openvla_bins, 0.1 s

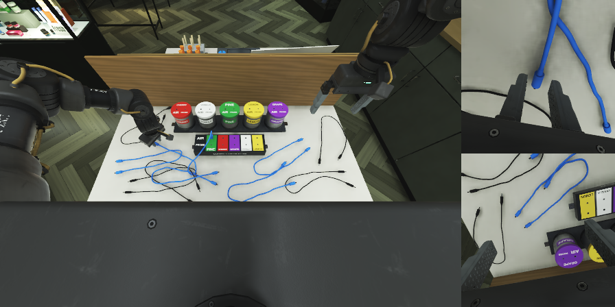R 301 -129 444, 0 46 89, -100 0 0, 110. L -378 -60 781, -27 31 91, -48 78 -40, 27. Base. Head 0 63. Camera 708, 0 -46 -89

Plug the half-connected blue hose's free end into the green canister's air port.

128 128 128 128 128 128 255 128 129 130 128 129 128 64 128 128 128 128 128
